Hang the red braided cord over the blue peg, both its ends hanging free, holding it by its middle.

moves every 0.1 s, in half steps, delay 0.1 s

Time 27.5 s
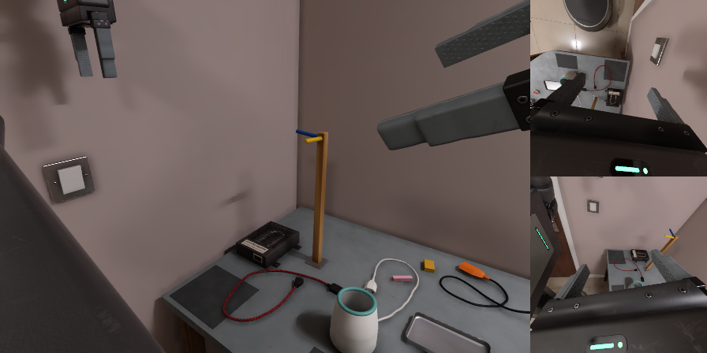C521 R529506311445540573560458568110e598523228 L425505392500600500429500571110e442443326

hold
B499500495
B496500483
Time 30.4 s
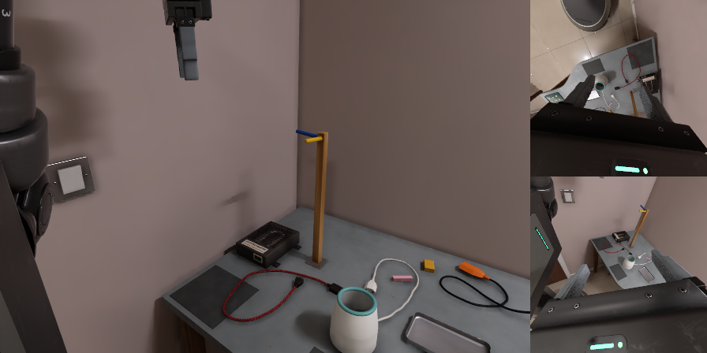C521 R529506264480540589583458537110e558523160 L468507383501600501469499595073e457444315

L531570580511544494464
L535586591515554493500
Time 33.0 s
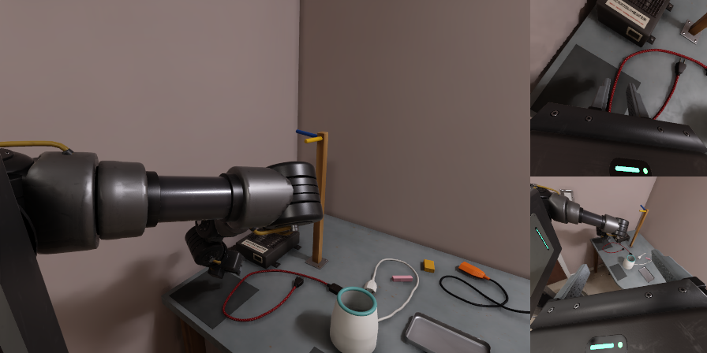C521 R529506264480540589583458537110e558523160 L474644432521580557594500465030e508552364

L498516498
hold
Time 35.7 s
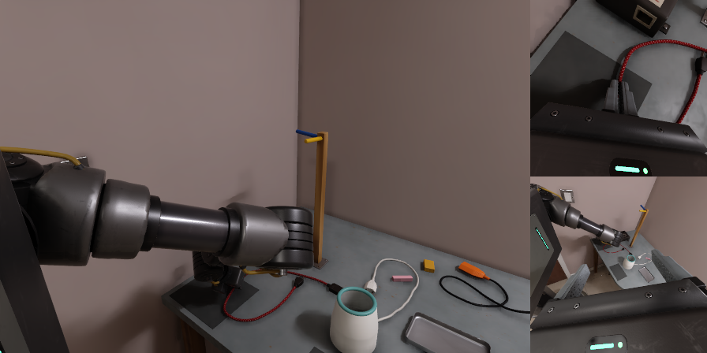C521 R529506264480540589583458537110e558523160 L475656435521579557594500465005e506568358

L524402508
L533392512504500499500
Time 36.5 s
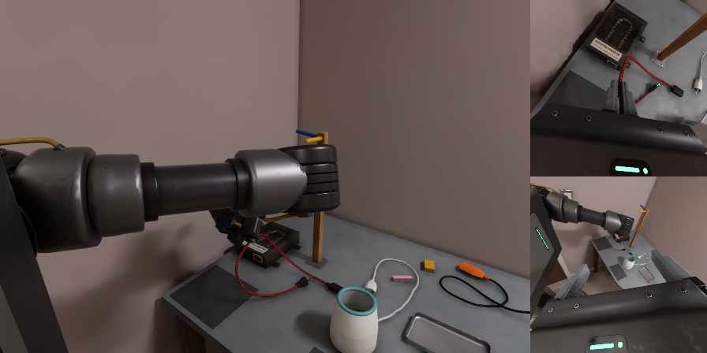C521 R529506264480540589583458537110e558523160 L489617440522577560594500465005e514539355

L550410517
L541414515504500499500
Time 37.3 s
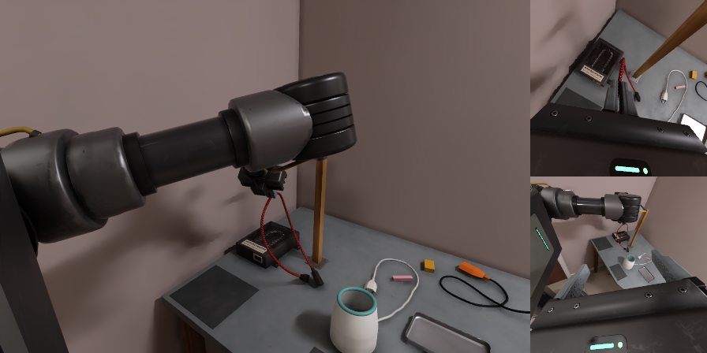C521 R529506264480540589583458537110e558523160 L504586445523575562594500465005e515516349

L515430505504500499500
L513430504
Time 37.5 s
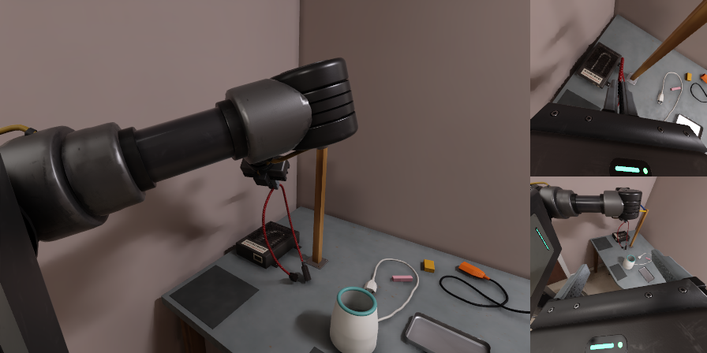C521 R529506264480540589583458537110e558523160 L505580445523575562594500465005e514512348

L511424504e488446488
L507414503502500500500
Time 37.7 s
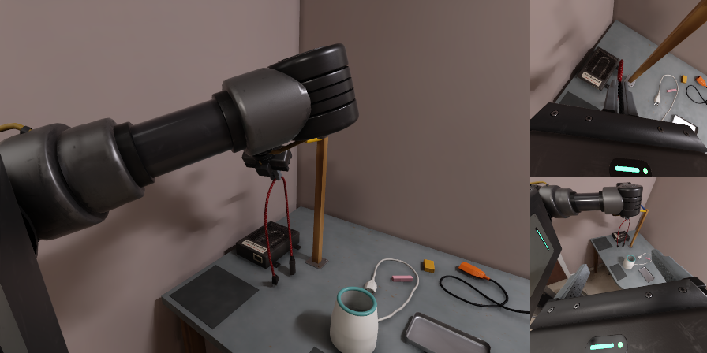C521 R529506264480540589583458537110e558523160 L506573446523574563594500465005e514509347

L505400503504500497500
L504396501
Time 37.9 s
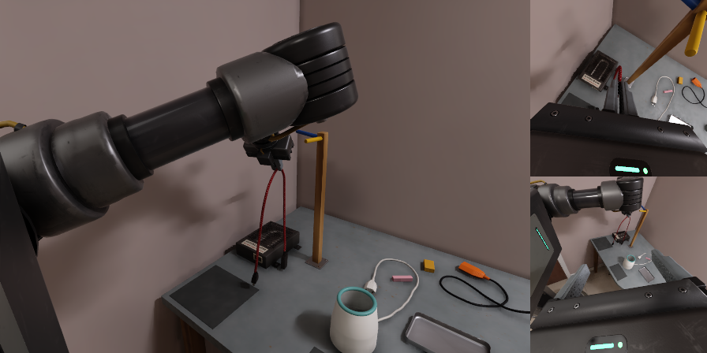C521 R529506264480540589583458537110e558523160 L507566446523574563594500465005e512503346

L502402500
L500420500502500500500
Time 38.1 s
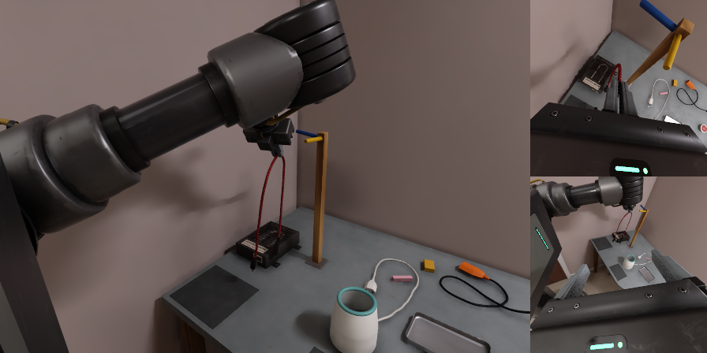C521 R529506264480540589583458537110e558523160 L508556446524573564594500465005e510497344

L500434502
L500454502
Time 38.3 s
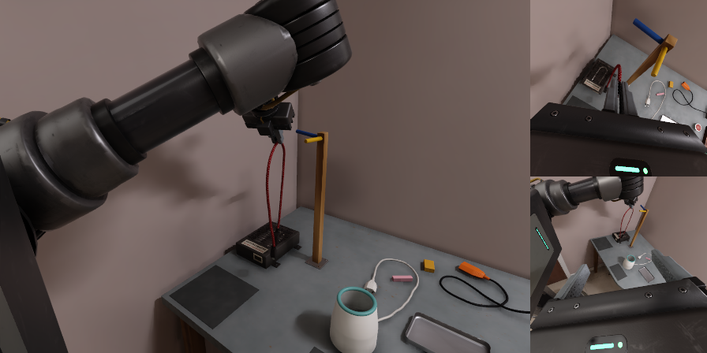C521 R529506264480540589583458537110e558523160 L508547446524572564594500465005e508492343

L500468502
L500486500
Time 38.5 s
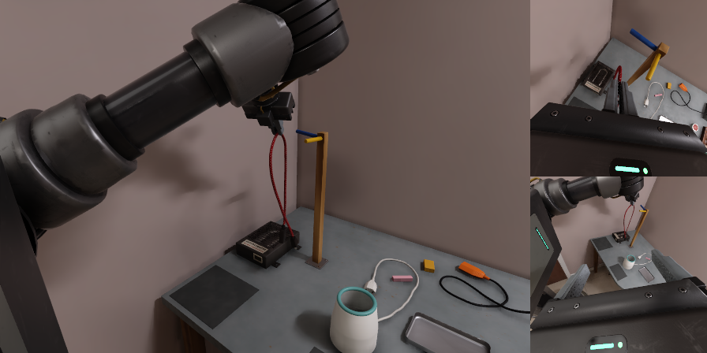C521 R529506264480540589583458537110e558523160 L508542446524572565594500465005e507490343

hold
hold
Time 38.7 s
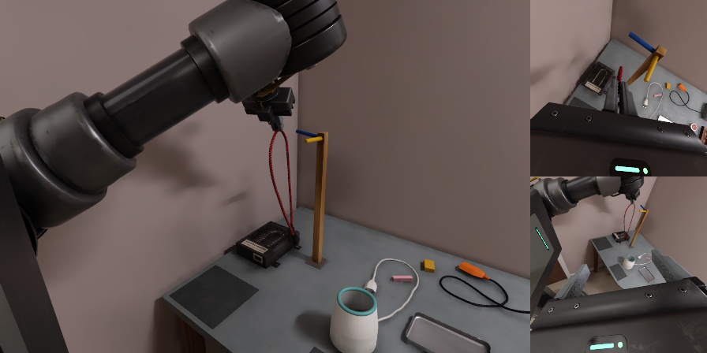C521 R529506264480540589583458537110e558523160 L508541446524572565594500465005e507489343

hold
hold
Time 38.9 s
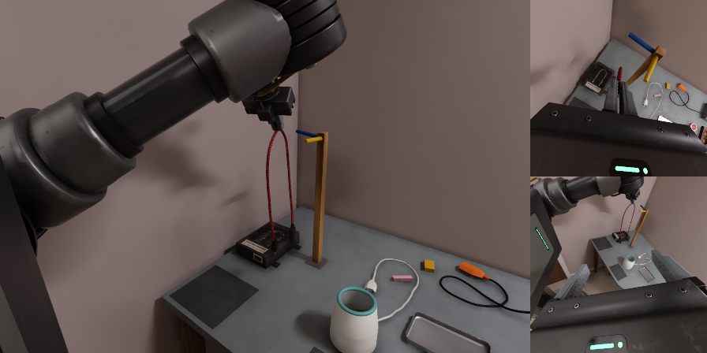C521 R529506264480540589583458537110e558523160 L508541446524572565594500465005e507489343

hold
hold
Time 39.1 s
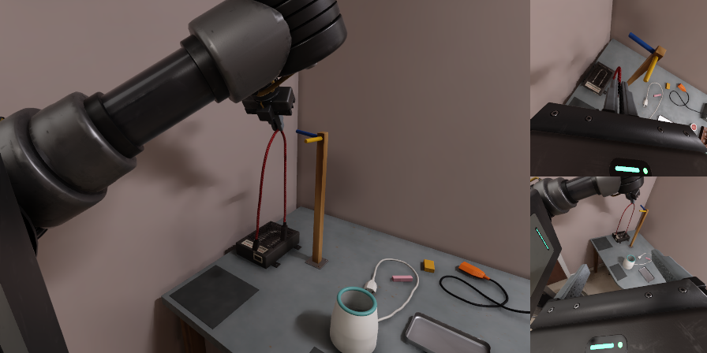C521 R529506264480540589583458537110e558523160 L508541446524572565594500465005e507489343

hold
hold
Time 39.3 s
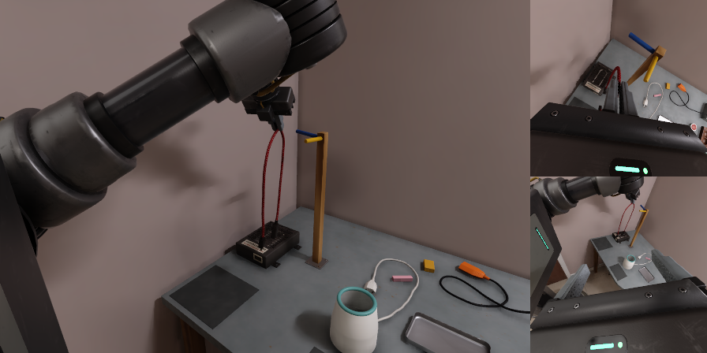C521 R529506264480540589583458537110e558523160 L508541446524572565594500465005e507489343

hold
hold
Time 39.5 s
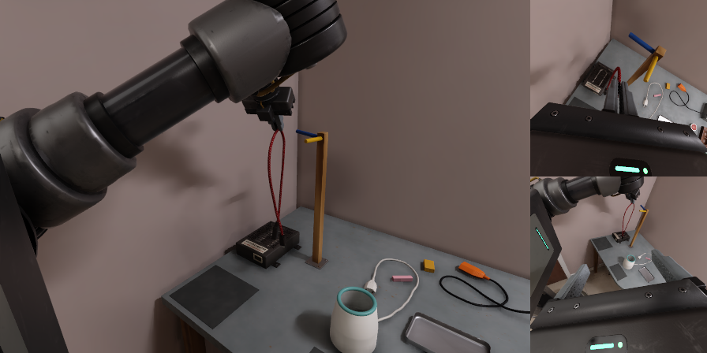C521 R529506264480540589583458537110e558523160 L508541446524572565594500465005e507489342

hold
L498498500
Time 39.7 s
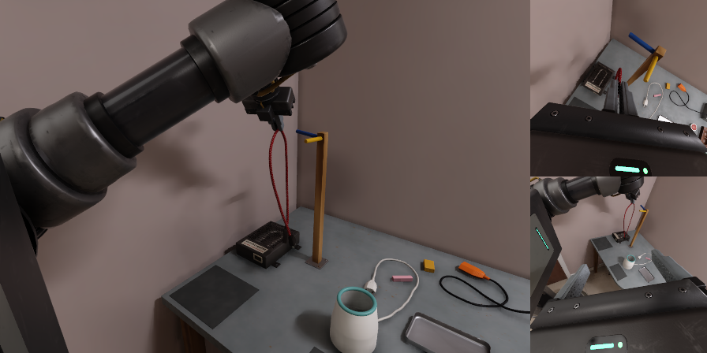C521 R529506264480540589583458537110e558523160 L508541446524572565594500465005e507489342

hold
hold
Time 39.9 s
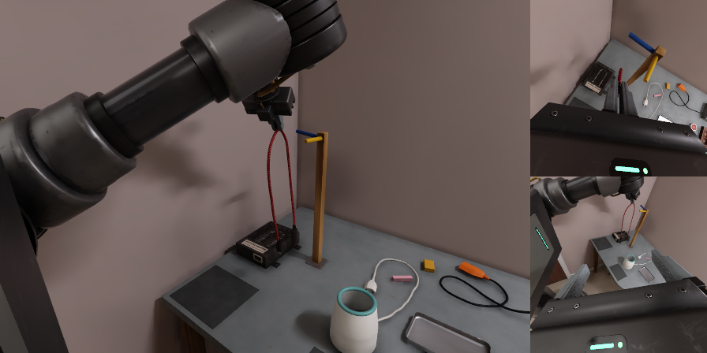C521 R529506264480540589583458537110e558523160 L508541446524572565594500465005e507489343

hold
hold
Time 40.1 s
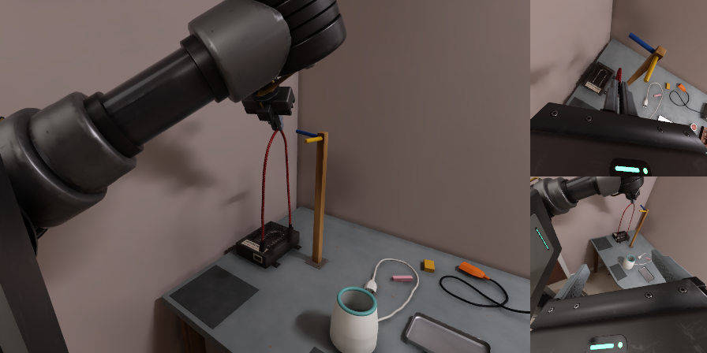C521 R529506264480540589583458537110e558523160 L508540446524572565594500465005e507489343

hold
hold
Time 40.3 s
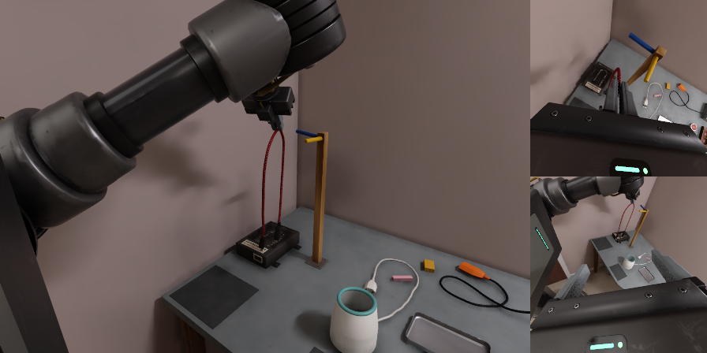C521 R529506264480540589583458537110e558523160 L508540446524572565594500465005e507489343

hold
hold
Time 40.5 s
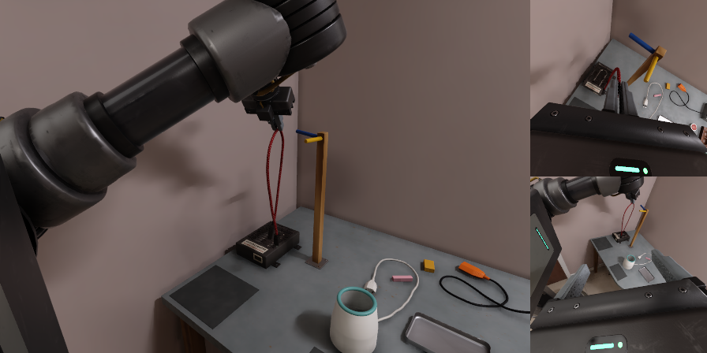C521 R529506264480540589583458537110e558523160 L508540446524572565594500465005e507489343

hold
hold
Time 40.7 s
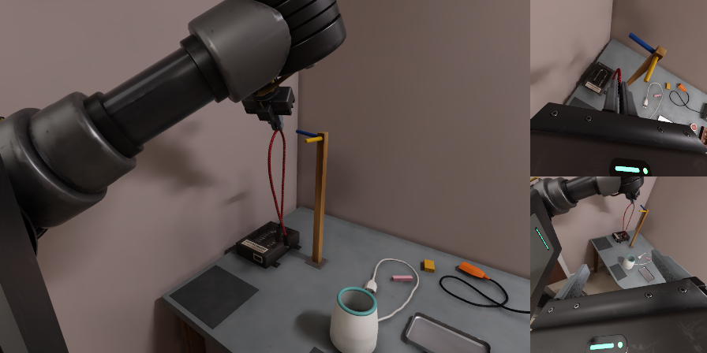C521 R529506264480540589583458537110e558523160 L508540446524572565594500465005e507489343

L493500497502502500500
L487500498
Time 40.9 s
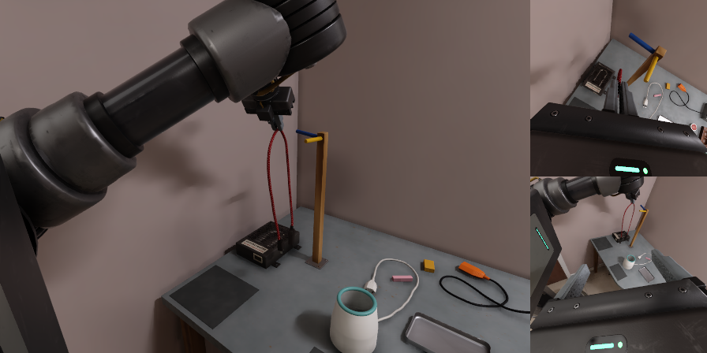C521 R529506264480540589583458537110e558523160 L508540446524572565594500465005e507489343

L482498501500502500500
L479498510500504500500
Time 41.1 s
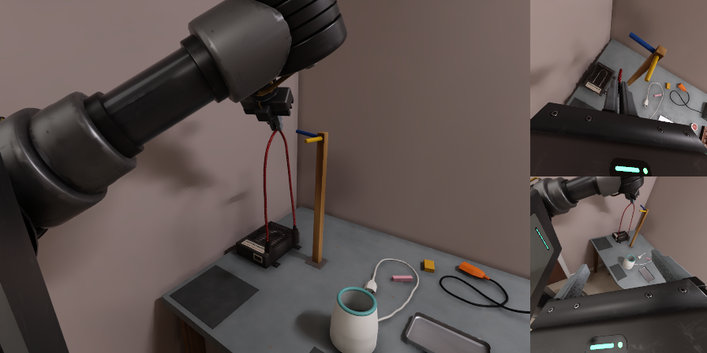C521 R529506264480540589583458537110e558523160 L507541446525572565593500464005e507489342

L481498520
L483500528500506500500
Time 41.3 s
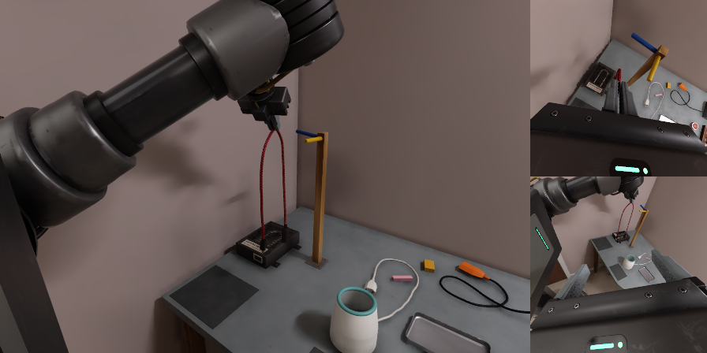C521 R529506264480540589583458537110e558523160 L505540447525572565593500464005e506488344

L483500538500510500500
L480500546502514500500e466484559
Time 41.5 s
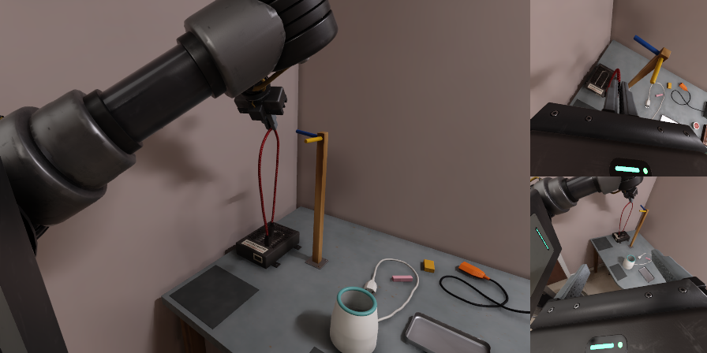C521 R529506264480540589583458537110e558523160 L503540450527572564592500462005e503487349

L482500556502514498500
L489498563502514498500
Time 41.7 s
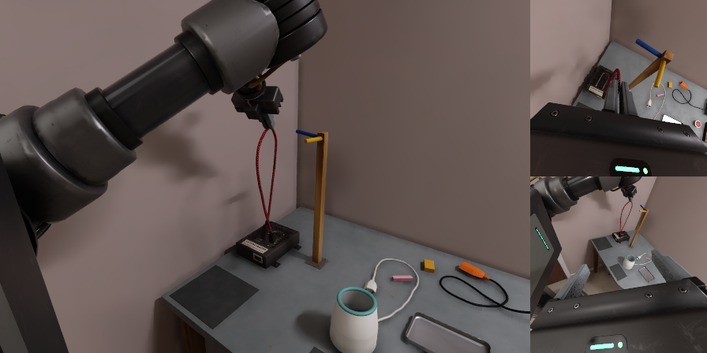C521 R529506264480540589583458537110e558523160 L502540453529572563591500458005e502486352

L503500571502516498500
L516502574502518500500
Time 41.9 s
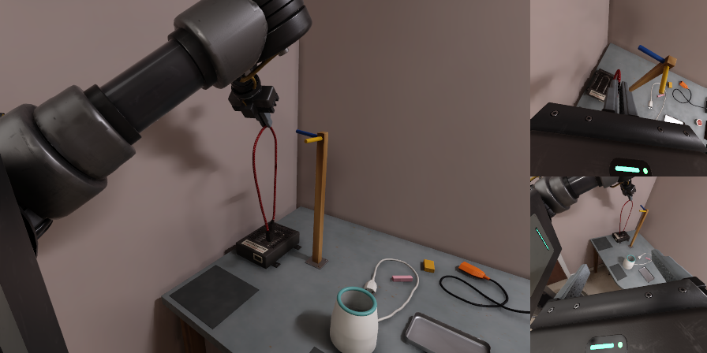C521 R529506264480540589583458537110e558523160 L500540459532571562589500454005e498485359

L527502576502518500500
L535502577502516498500
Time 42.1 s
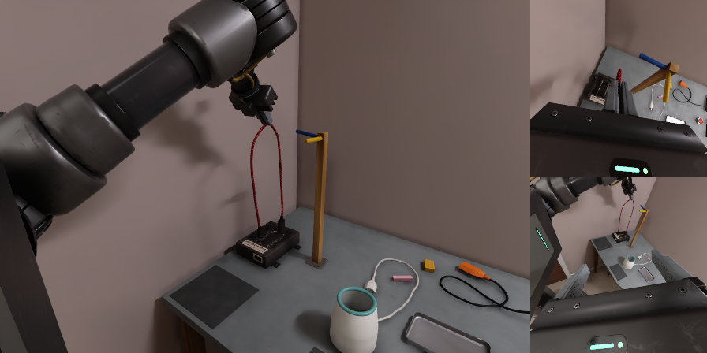C521 R529506264480540589583458537110e558523160 L501541466536571561586500449005e494486366

L541502568502514498500
L549502556502512498500
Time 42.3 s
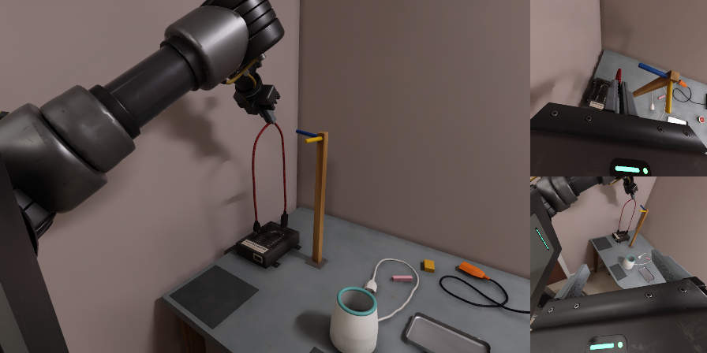C521 R529506264480540589583458537110e558523160 L505541474539571559583500444005e490488374

L556502540502510500500
L562504529502508500500
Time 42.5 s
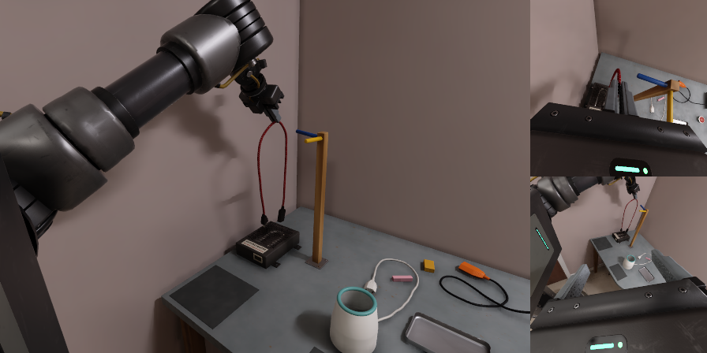C521 R529506264480540589583458537110e558523160 L509541479542571557581500441005e486490379

L565506518502506500500
L561508509
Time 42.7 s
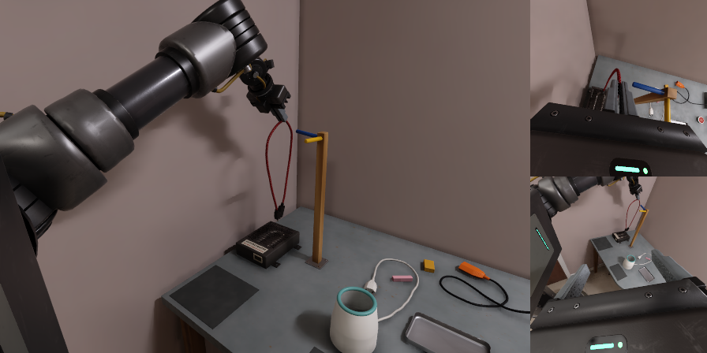C521 R529506264480540589583458537110e558523160 L514542483543571556579500439005e485492383

L553508500
L550512493
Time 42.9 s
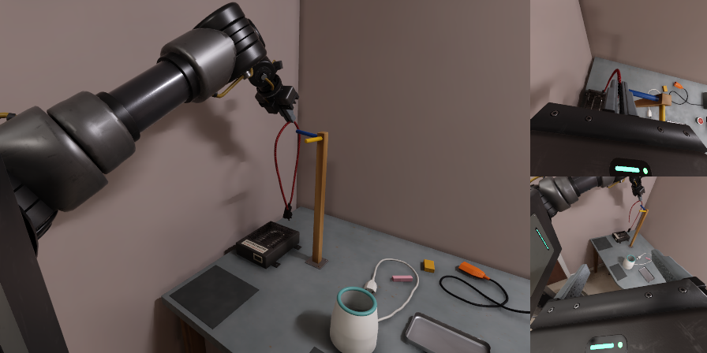C521 R529506264480540589583458537110e558523160 L520543484544571556578500438005e485495384

L544512486
L537512483
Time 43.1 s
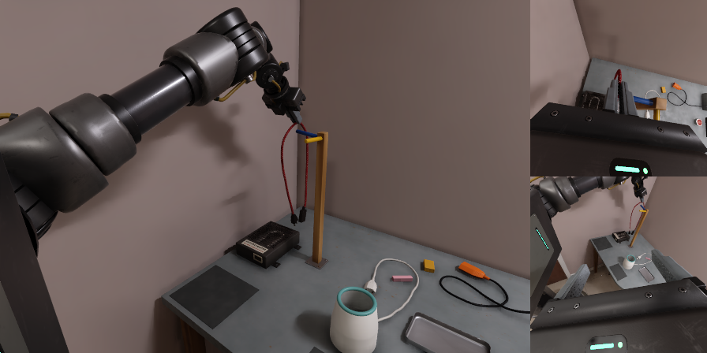C521 R529506264480540589583458537110e558523160 L525544483544570556578500438005e486496384

L529512480
L523512483
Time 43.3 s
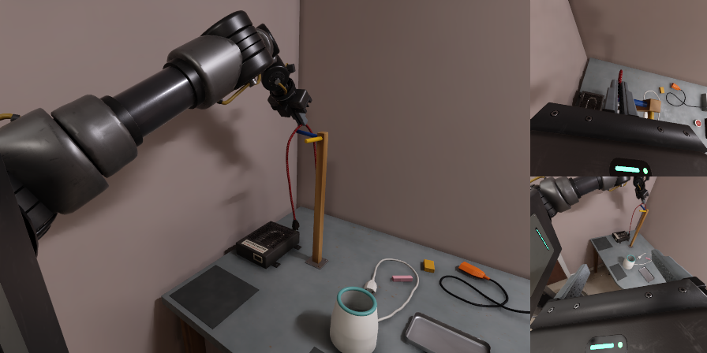C521 R529506264480540589583458537110e558523160 L529545482544570556578500438005e488497383

L516512489
L513510492
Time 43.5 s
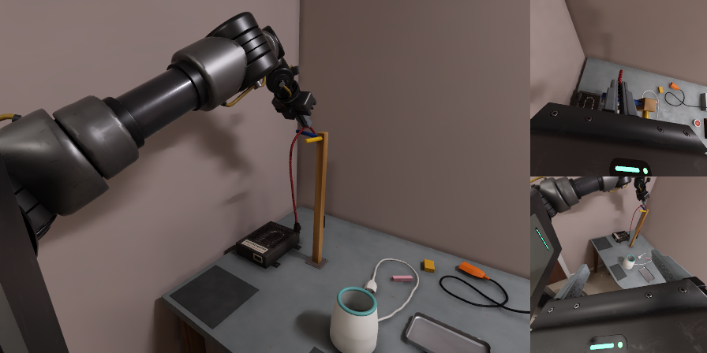C521 R529506264480540589583458537110e558523160 L531546480544570556578500438005e490498381

L509510492
L505508495
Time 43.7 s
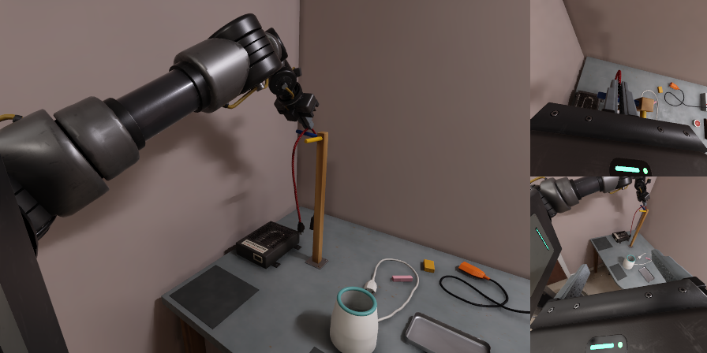C521 R529506264480540589583458537110e558523160 L533547479544570556578500438005e491499380

hold
L502504498
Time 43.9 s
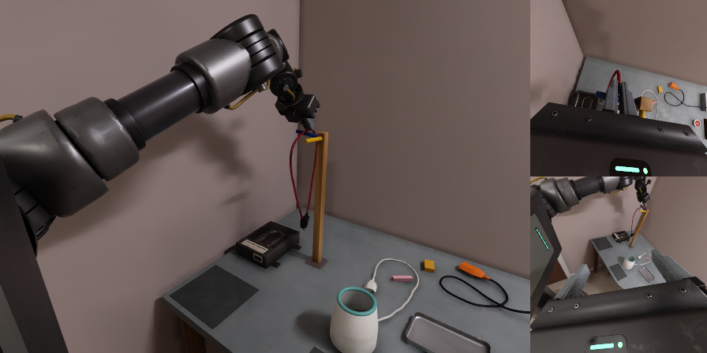C521 R529506264480540589583458537110e558523160 L533548479544570556578500438005e491499380

hold
hold
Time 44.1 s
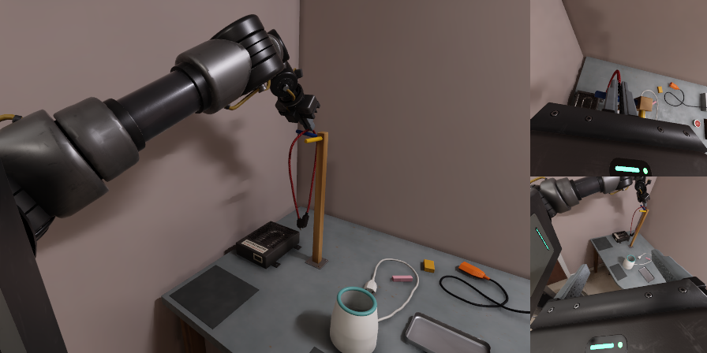C521 R529506264480540589583458537110e558523160 L533548479544570556578500438005e492499380

hold
hold
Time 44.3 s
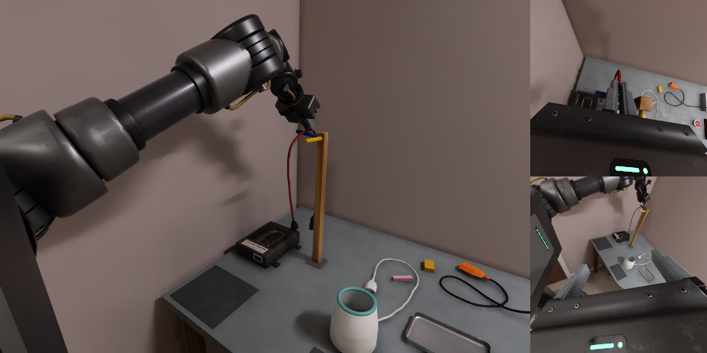C521 R529506264480540589583458537110e558523160 L533548479544570556578500438005e492499380

L500500500500500500500
hold
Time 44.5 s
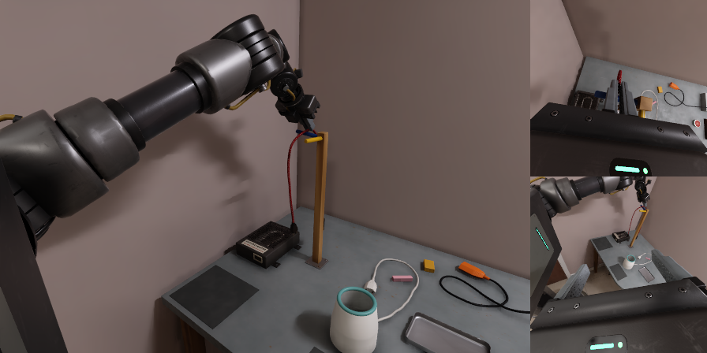C521 R529506264480540589583458537110e558523160 L533548479544570556578500438005e492499380

hold
hold
